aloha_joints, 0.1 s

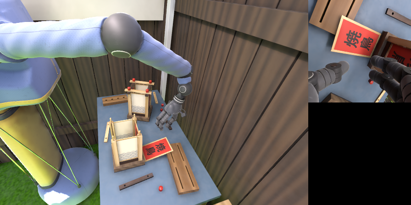R joints 103 26 -134 76 -74 33 -71, 801 -319 963, -37 -6 -93, -84 -40 36, 38, tips 0 -31 176, 15 30 178, -15 29 178. Torso joints 820. Base. Camera 574 -945 1626, 19 78 -60, 98 -21 5
[1.794, 0.454, -2.336, 1.328, -1.295, 0.577, -1.237, 0.25, 0.000, -0.031, 0.176, 0.015, 0.030, 0.178, -0.015, 0.029, 0.178, 0.820, 0.000, 0.000, 0.000]

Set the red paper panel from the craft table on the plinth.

[1.724, 0.358, -2.410, 1.156, -1.308, 0.672, -1.195, 0.25, 0.000, -0.031, 0.176, 0.015, 0.030, 0.178, -0.015, 0.030, 0.178, 0.818, 0.000, 0.000, 0.000]
